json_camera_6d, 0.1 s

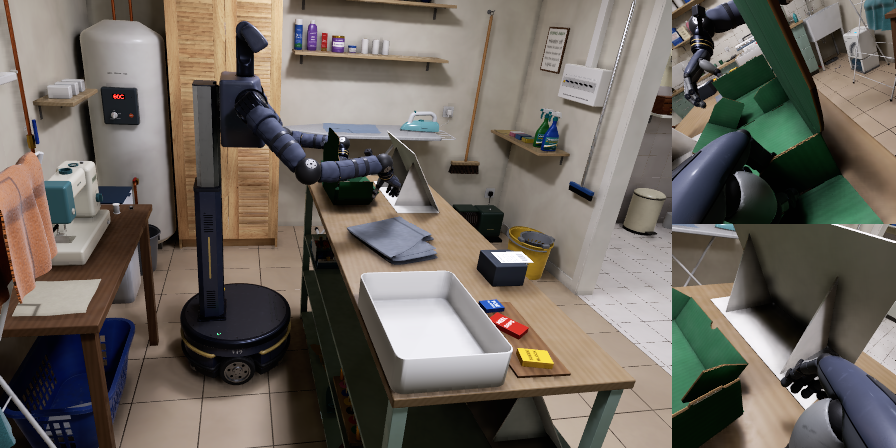R 192 -128 2053, -30 71 64, 75 -24 62, 75, tips 15 2 125, 21 91 126, 4 92 125, -12 92 121, -28 94 107. L 1 -195 2354, -22 97 15, -23 -20 95, 0, tips 17 -41 123, 21 -53 126, 4 -55 124, -12 -46 119, -27 -49 110. Base. Camera 769, 7 -92 -40
{"right": {"position": [0.192, -0.128, 2.053], "rotation": [-0.591, -0.661, 0.461, 0.749, -0.239, 0.618], "gripper": 0.075, "thumb": [0.015, 0.002, 0.125], "index": [0.021, 0.091, 0.126], "middle": [0.004, 0.092, 0.125], "ring": [-0.012, 0.092, 0.121], "little": [-0.028, 0.094, 0.107]}, "left": {"position": [0.001, -0.195, 2.354], "rotation": [-0.949, -0.173, -0.263, -0.229, -0.195, 0.954], "gripper": 0.000, "thumb": [0.017, -0.041, 0.123], "index": [0.021, -0.053, 0.126], "middle": [0.004, -0.055, 0.124], "ring": [-0.012, -0.046, 0.119], "little": [-0.027, -0.049, 0.110]}, "base": [0.000, 0.000, 0.000]}

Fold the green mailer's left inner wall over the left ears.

{"right": {"position": [0.194, -0.128, 2.054], "rotation": [-0.590, -0.662, 0.462, 0.749, -0.235, 0.620], "gripper": 0.075, "thumb": [0.015, 0.001, 0.125], "index": [0.021, 0.091, 0.126], "middle": [0.004, 0.092, 0.125], "ring": [-0.012, 0.092, 0.121], "little": [-0.028, 0.094, 0.108]}, "left": {"position": [-0.008, -0.173, 2.366], "rotation": [-0.939, -0.201, -0.279, -0.234, -0.217, 0.948], "gripper": 0.000, "thumb": [0.018, -0.058, 0.117], "index": [0.020, -0.041, 0.121], "middle": [0.004, -0.048, 0.122], "ring": [-0.012, -0.048, 0.121], "little": [-0.027, -0.049, 0.110]}, "base": [0.000, 0.000, 0.000]}
